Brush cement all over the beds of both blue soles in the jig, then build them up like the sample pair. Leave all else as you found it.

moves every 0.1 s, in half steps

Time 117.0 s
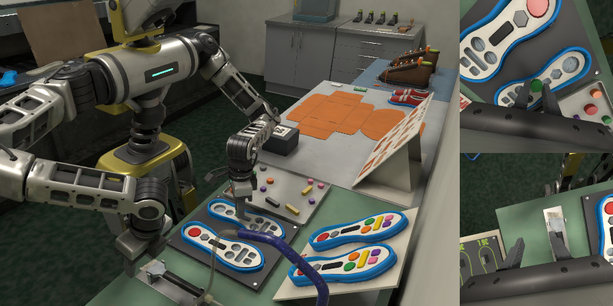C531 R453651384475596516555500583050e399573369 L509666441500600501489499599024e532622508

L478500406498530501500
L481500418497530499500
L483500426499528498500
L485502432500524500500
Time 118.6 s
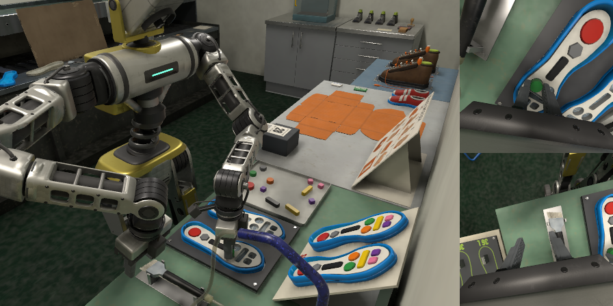C531 R453651384475596516555500583050e399573369 L502671411500600500519500598024e518615482

L500506500
L500502500502500499510
L500500500502500499507
hold
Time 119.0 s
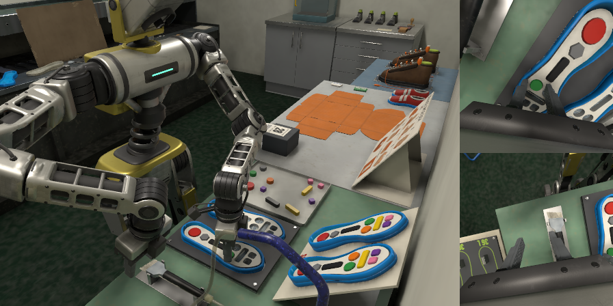C531 R453651384475596516555500583050e399573369 L502672411500600501519499598033e518615481

hold
L500490500
L500472500e512488500
L507466519e528492516
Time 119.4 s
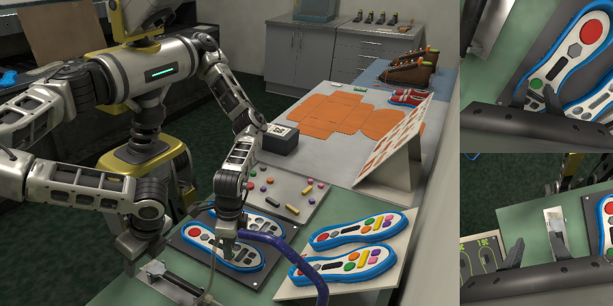C531 R453651384475596516555500583050e399573369 L502670411500600501519499598031e519614481

L523474554
L534486583500500500506
L538496594
L538500598
